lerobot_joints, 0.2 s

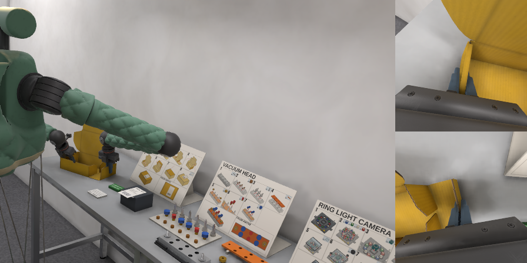R joints 62 42 -92 114 50 -75 78, 657 -105 890, 21 3 -98, -1 -100 -4, 2. L joints 61 50 -100 120 18 -68 90, 670 185 876, 60 0 -80, 0 -100 0, 9. Torso joints 851. Base. Camera -1048 -1396 1704, 88 40 -25, 44 -89 11
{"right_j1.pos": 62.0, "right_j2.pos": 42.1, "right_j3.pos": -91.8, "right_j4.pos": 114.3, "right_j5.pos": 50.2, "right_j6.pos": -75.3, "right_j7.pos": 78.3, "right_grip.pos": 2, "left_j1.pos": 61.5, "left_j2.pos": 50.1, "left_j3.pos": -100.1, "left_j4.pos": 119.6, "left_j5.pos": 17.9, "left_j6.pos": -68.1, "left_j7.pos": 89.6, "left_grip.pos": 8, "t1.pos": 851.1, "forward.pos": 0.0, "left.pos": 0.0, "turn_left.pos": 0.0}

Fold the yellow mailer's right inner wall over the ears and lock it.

{"right_j1.pos": 62.4, "right_j2.pos": 41.5, "right_j3.pos": -92.0, "right_j4.pos": 114.3, "right_j5.pos": 50.4, "right_j6.pos": -76.7, "right_j7.pos": 78.6, "right_grip.pos": 0, "left_j1.pos": 60.7, "left_j2.pos": 50.0, "left_j3.pos": -100.3, "left_j4.pos": 119.3, "left_j5.pos": 15.3, "left_j6.pos": -67.9, "left_j7.pos": 90.7, "left_grip.pos": 0, "t1.pos": 850.7, "forward.pos": 0.0, "left.pos": 0.1, "turn_left.pos": 0.0}
